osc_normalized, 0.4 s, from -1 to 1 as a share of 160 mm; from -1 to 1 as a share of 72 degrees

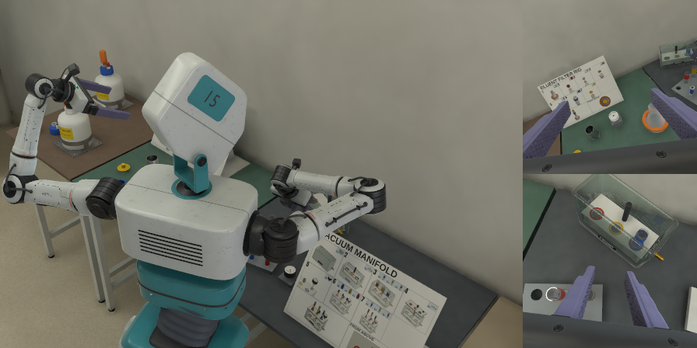R 530 -179 142, 50 -14 -85, -27 -96 0, 48. L 410 414 506, 74 -43 -51, -59 -78 -20, 128. Base. Camera -985 -523 1416, 77 25 -59, 32 -95 2

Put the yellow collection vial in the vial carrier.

[-0.212, 0.198, -0.049, 0.002, 0.000, 0.192, 0.25, 0.000, 0.000, 0.000, 0.000, 0.000, 0.000, -1.00, 0.000, 0.000, 0.000]
